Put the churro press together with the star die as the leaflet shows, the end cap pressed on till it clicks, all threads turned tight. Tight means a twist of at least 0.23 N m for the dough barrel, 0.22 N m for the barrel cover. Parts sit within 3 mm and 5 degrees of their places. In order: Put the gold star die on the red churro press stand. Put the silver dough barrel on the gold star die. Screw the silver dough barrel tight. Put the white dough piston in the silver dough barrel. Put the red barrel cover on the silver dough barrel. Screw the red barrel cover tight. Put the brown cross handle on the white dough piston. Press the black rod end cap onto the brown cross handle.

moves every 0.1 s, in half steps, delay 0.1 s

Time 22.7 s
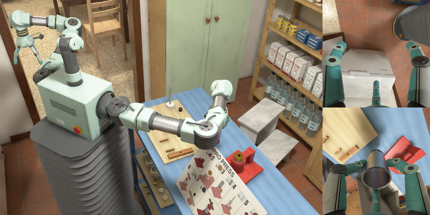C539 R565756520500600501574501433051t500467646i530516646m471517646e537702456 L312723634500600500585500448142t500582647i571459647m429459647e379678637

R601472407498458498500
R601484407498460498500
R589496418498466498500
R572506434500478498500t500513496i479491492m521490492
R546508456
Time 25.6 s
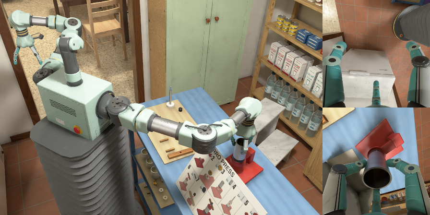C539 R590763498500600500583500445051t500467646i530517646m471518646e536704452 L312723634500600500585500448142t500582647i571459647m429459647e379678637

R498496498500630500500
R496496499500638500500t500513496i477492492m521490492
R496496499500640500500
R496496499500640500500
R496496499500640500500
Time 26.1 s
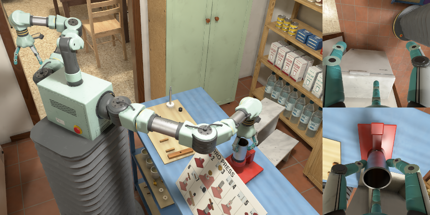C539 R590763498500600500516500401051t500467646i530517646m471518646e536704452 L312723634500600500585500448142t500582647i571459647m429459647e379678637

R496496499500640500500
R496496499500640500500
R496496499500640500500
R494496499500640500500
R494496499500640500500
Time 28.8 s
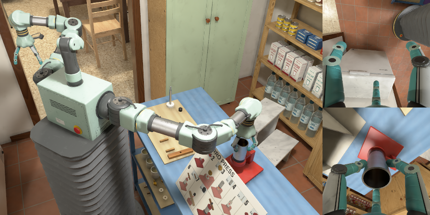C539 R590763498500600500581500559052t500467646i529517646m470517646e536704452 L312723634500600500585500448142t500582647i571459647m429459647e379678637

R498496500500454500500t500498500i502501500m499501500
R498496500500418500500t500497500i503501500m498502500
R498496500500390500500t500496500i504502500m498503500
R498498498500372500500t500495500i504502500m497502500
R498498498500366500500t500496500
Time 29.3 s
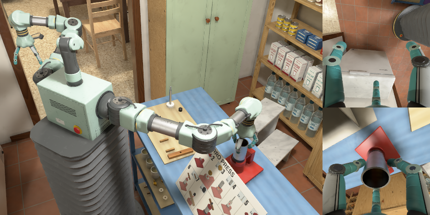C539 R590763498500600500544500590060t500463646i533519646m467519646e536704453 L312723634500600500586500448142t500582647i571459647m429459647e379678637

R498498498500364500500
R496496499502362498500
R496496499502362498500
R496496499500362498500
R498496498500362500500
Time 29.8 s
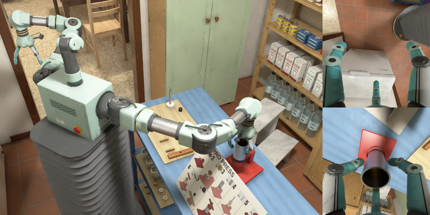C539 R590763498500600500450500586065t500459646i535520646m465520646e535704452 L312723634500600500585500448142t500582647i571459647m429459647e379678637

R498496498500362500500
R498496498500364500500
R496496499500364498500
R496496499500362498500
R496496499500362498500
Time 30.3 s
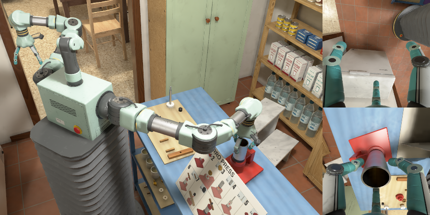C539 R590763498500600500400500506065t500459646i535520646m465520646e536704452 L312723634500600500585500448142t500582647i571459647m429459647e379678637

R498496498500362500500
R498496500500362500500
R498498500500362500500
R498498500500362498500
R498498498500364498500
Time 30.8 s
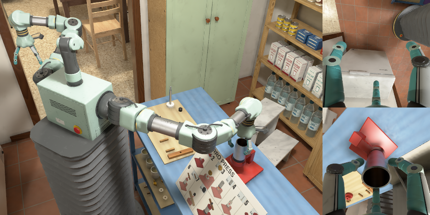C539 R590763498500600500441500419065t500459646i535520646m465520646e536704453 L312723634500600500585500448142t500582647i571459647m429459647e379678637

R496496499500364500500
R496496499500362500500
R496496499500366500500
R498496500502384500500
R498496498500410500500
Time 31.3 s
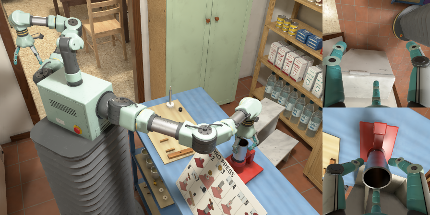C539 R590763498500600500533500406065t500459646i535520646m465520646e536704452 L312723634500600500585500448142t500582647i571459647m429459647e379678637

R498496498500444500500
hold
hold
hold
hold
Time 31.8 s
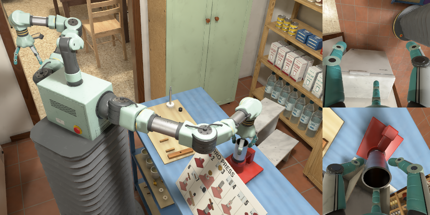C539 R590763498500600500562500421065t500459646i535520646m465520646e536704452 L312723634500600500585500448142t500582647i571459647m429459647e379678637

Rt500503500i497498500m503498500
Rt500504500i496498500m504498500
Ri496498500
R496496499500504500500t500504500i496498500m504498500
R496496499500522500500t500504500i496498500m504498500
R496498499500548500500i501500500
R496498499500582500500t500503500i494497499m505497499
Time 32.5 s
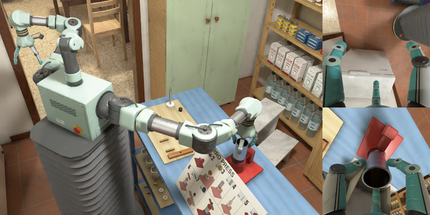C539 R590763498500600500559500419056t500465646i532518647m469518646e536704452 L312723634500600500585500448142t500582647i571459647m429459647e379678637

R496498499500610500500t500512497i482490494m516490494
R498496500500626500500t500520493i472484488m526484488
R498496500500634500500
R496496501500636500500t500517494i476488490m521486490
R496496499500638500500t500515495i479489492m519487492
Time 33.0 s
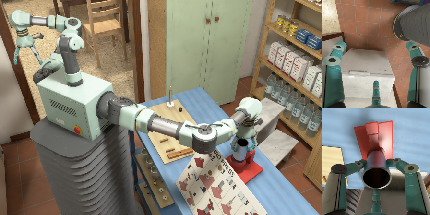C539 R590763498500600500499500400051t500467646i530516646m472517646e536704452 L312723634500600500585500448142t500582647i571459647m429459647e379678637

R496496499500638500500t500513496i480490493m517488493
R496496499500638500500i482491493m516489494
R496496499500638500500t500512496i482492494m515490494
R496496499500638500500i483492494
R496496499500638500500
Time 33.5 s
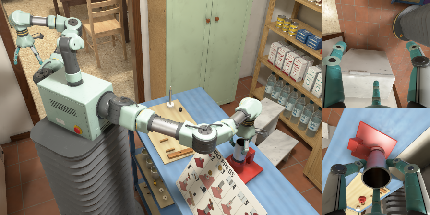C539 R590763498500600500411500454052t500466646i530516646m471517646e536704452 L312723634500600500585500448142t500582647i571459647m429459647e379678637

R496496499500638500500
R496496499500638500500
R496496499500638500500
R496496499500638500500t500514496i482492494m516490494
R496496499500638502500
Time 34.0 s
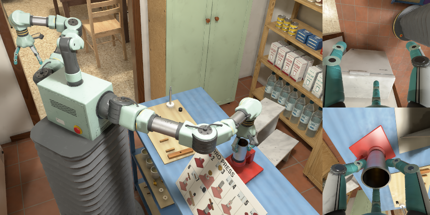C539 R590763498500600500413500549052t500466646i530516646m471516646e535704452 L312723634500600500585500448142t500582647i571459647m429459647e379678637

R496496499500638502500
R496496499500638500500
R496496499500638500500
R496496499500638500500
R496496499502638500500t500513496i484491494
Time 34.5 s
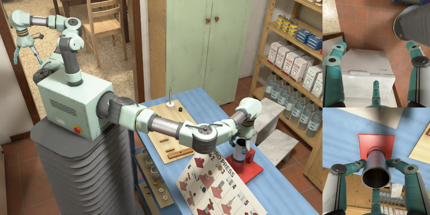C539 R590763498500600500483500599052t500466646i529517646m470516646e536704452 L312723634500600500585500448142t500582647i571459647m429459647e379678637

R496496499500634500500
R496494499500616500500
R496496501500592500500
R496496501502556500500
R494496499502528500500
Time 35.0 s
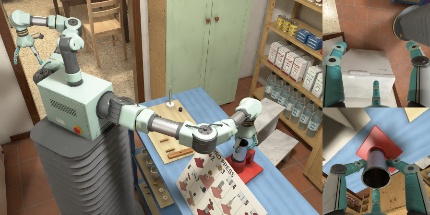C539 R590763498500600499569500573052t500466646i529517646m470517646e536704452 L312723634500600500585500448142t500582647i571459647m429459647e379678637

hold
hold
R496494501i485490494
hold
hold
hold
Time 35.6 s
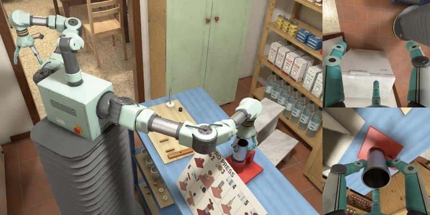C539 R590763498500600500581500559052t500466646i529517646m470517646e536704452 L312723634500600500585500448142t500582647i571459647m429459647e379678637

Rt500506498i492495497m509495497
R496496499500496500500t500501500i499500500m501500500
R494496499500478500500t500499500i501501500m499501500
R496496499500452500500t500497500i502501500m498501500
R496496499500418500500t500496500i504501500m498502500
R498496498500390500500t500496500m498502500
R498496500500372498500t500498500i503501500
